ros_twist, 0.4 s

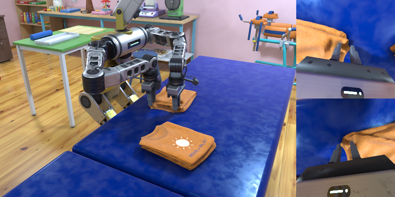R 312 -156 35, -1 11 -99, -11 99 11, 28. L 437 -141 35, -1 11 -99, 12 -99 -11, 27. Base. Camera 924 -1173 615, -48 77 -43, 85 52 -1

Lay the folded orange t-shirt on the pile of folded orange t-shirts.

right_twist: {linear: {x: 0.001, y: -0.035, z: 0.015}, angular: {x: -0.18, y: 0.00, z: 0.00}}
right_gripper: {position: 0.028}
left_twist: {linear: {x: 0.002, y: -0.035, z: 0.012}, angular: {x: -0.17, y: -0.02, z: 0.00}}
left_gripper: {position: 0.027}
cmd_vel: {linear: {x: 0.000, y: 0.000}, angular: {z: 0.000}}
